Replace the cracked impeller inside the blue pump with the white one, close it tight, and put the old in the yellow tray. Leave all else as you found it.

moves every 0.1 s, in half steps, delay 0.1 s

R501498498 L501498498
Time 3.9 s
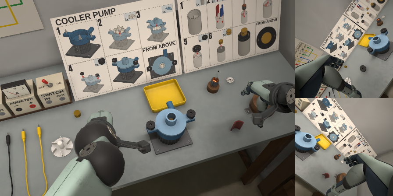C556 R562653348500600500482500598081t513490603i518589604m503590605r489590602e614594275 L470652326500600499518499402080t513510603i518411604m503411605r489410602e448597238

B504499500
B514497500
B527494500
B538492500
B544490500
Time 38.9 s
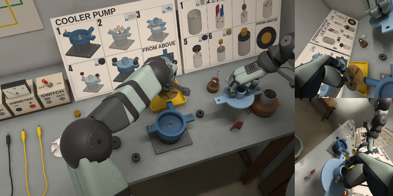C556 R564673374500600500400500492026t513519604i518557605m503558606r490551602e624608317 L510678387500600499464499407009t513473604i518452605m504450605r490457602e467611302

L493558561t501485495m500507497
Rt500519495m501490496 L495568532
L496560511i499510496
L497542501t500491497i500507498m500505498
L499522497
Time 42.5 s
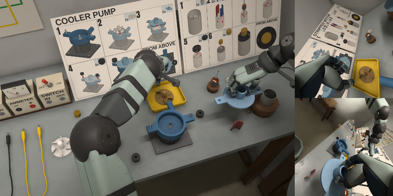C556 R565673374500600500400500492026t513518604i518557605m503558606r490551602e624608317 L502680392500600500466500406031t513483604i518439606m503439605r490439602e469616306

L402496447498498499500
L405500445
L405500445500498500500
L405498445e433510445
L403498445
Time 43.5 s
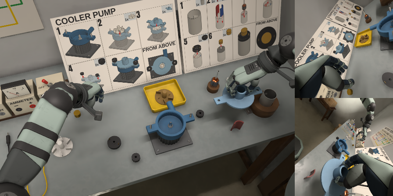C556 R564673374500600500400500492026t513518604i518557605m503558606r490551602e624608317 L452679365501600500468500405031t513483604i518439606m503439605r490439602e435616275

L404500447499498502500
L404500447
L410504447500498500500
L421528453
L435552462e477540481
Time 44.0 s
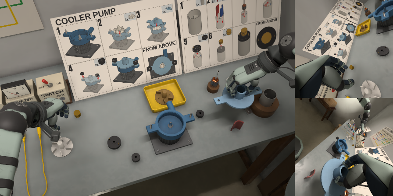C556 R564673374500600500400500492026t513518604i518557605m503558606r490551602e624608317 L427681352501600500470501405031t513483604i518439606m503439605r490439602e427621261

L461566478
L484568490
L501556498
L504540499
L503520497
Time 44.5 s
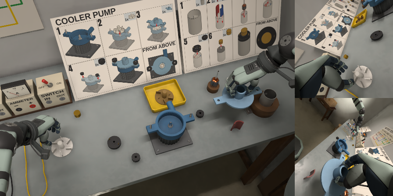C556 R564673374500600500400500492026t513518604i518557605m503558606r490551602e624608317 L420697348501600500470500405031t513483604i518439606m503439605r490439602e423629259

Rt502520495
hold
hold
hold
hold
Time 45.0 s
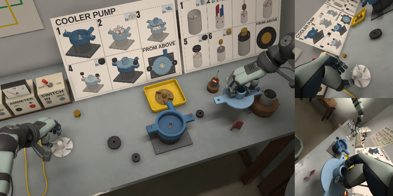C556 R564673374500600500400500492026t514518605i518557605m503557606r490551602e624608317 L420698348500600500470500405031t513483604i518439606m503439605r490439602e422630259

L504496499
hold
L504498499
hold
Rt500520495i500489497m500491497
hold
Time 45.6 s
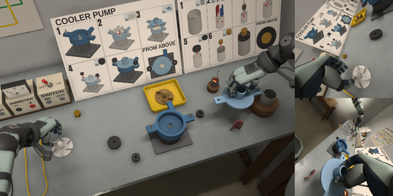C556 R564673374500600500400500492026t514518605i518557605m503557606r490551602e624608317 L420698348501600500470500405031t513483604i518439606m503439605r490439602e422630259

L506504496t500497500i500504500m501504500r500503500
L513518494t500495500i500506500m501505500r500504500
L517530493i500506500m500505500
L515534495t500496501i500506500m500505500r500504500
L510530497t500497501i500506500m500505500r500504500
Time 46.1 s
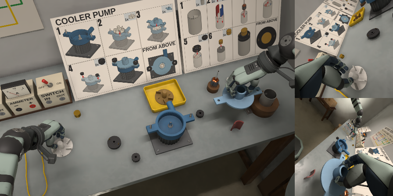C556 R564673374500600500400500492026t514518605i518557605m503557606r490551602e624608317 L423703347501600500470500405021t513478604i518445606m503444605r490442602e422632259

L505520498t500496500i500506500m500505500r500504500
L503512497t500494500i500507500m500506500r500504500
Lt500494500i500507500m500505500r500504500
L501498498t500499500r500504500
Lt500493498i499505498m500502499r500506500
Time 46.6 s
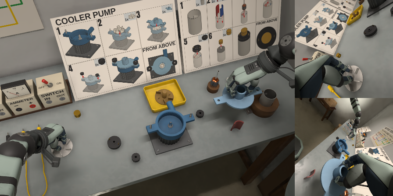C556 R564673374500600500400500492026t514518605i518557605m503557606r490551602e624608317 L423707347501600500470500405010t513475605i518452607m503450606r490448602e421633259

Lt501486495i499507497m500503498r500508500
Lt501483494i499507497m500503498
L503494499t501487496i499505497
L503490499i499506498m501508497r500503500
L503476499m501510496
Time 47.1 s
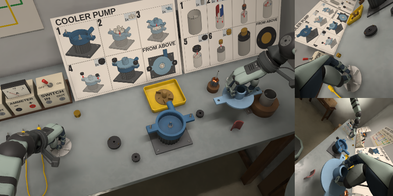C556 R564673374500600500400500492026t514518605i518557605m503557606r490551602e624608317 L423707347501600500470500405003t514469603i517457604m503448606r490457602e422633259

L501456496t499492498i500502500
L501432496499502502500
L503414497499504502500
L509402499500504500500
L517398500500504500500e516462502
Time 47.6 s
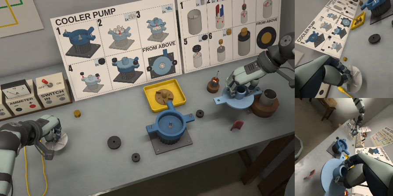C556 R564673374500600500400500492026t514518605i518557605m503557606r490551602e624608317 L423692347500600500468500405003t514469604i517458605m503449606r490458602e423628257

L542412502500506500500
L574442507500506500500t498491497
L599472509500506500500
L609490510
L611496511500504500500t498490496i500502499m501510495
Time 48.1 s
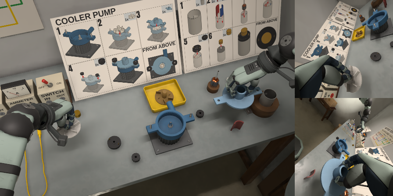C556 R564673374500600500400500492026t514518605i518557605m503557606r490551602e624608317 L439676349500600500464500407003t514469604i517458605m503449606r490458602e427620258

L611498511500506500500t498488495i500503499m501511495
L611500511t498486494i500503498
L611498511500504500500e525478543
L611498511500504500500t497489496i500502499
L611498511501506498500t497489496i499506498
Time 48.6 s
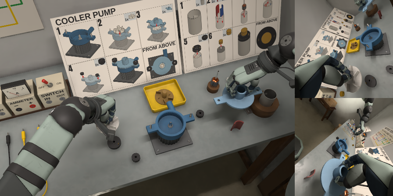C556 R564673374500600500400500492026t514518605i518557605m503557606r490551602e623608317 L468676353500600500460500408002t514468603i518459604m503449606r490458602e432614265

L609498510501506498500t496494498i499503499m500510496
L609498510500506500500
L609500510
L607500510500504500500t498492497
L599504509501504498500e554490553
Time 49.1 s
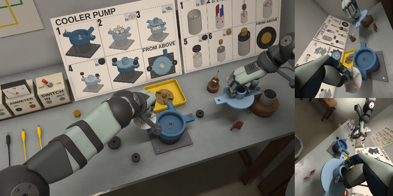C556 R564673374500600500400500492026t514518605i518557605m503557606r490551602e624608317 L496676356500600499457499410003t512470604i517460604m502450606r490458602e444606278

Rt499520495i499488496 L582510508503504499500e547498548
L557520505
L529528502
L509526499
hold
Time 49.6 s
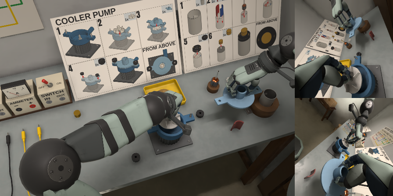C556 R564673374500600500400500492026t512518605i518556605m503557606r490551602e624608317 L512681358500600500454500411003t512470604i517460603m502450606r490458602e455605289

Rt502520495
hold
L501498498
L501500498500494500500
L503500499502480501500
Rt503521495 L505500498504470501500
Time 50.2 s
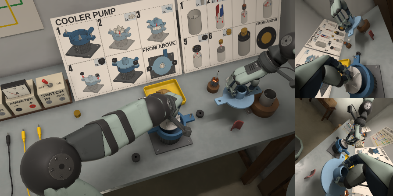C556 R564673374500600500400500492026t512518605i518556605m503557606r490551602e624608317 L512682358500600500456500410003t512470604i517460603m502450606r490458602e455606290

L507500498506464500500
L507502498506464500500
L505502498506466502500
L503504497504474501500
L503506499502486501500
